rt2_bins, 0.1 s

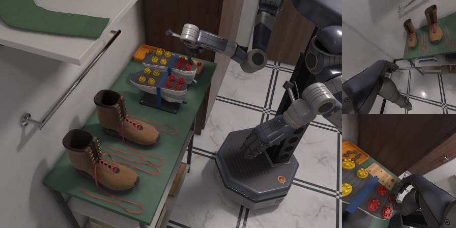R 441 -211 191, 0 0 -100, -55 -83 0, 30, tips 15 24 124, 24 69 125, 6 69 125, -10 40 66, -22 39 59. L 403 441 334, 0 0 -100, -100 0 0, 96, tips 15 12 123, 21 -106 124, 4 -106 125, -13 -107 122, -28 -104 102. Base. Camera 825 924 1144, -16 -63 -76, -97 23 1

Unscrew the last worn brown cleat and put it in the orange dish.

0 128 128 124 128 128 128 180 128 130 128 128 127 128 128 126 128 128 128 128 128 128 128 128 128 128 128 128 128 0 128 128 128 128 128 128 128 128 128 128 128 128 128 128 128 128 128 128
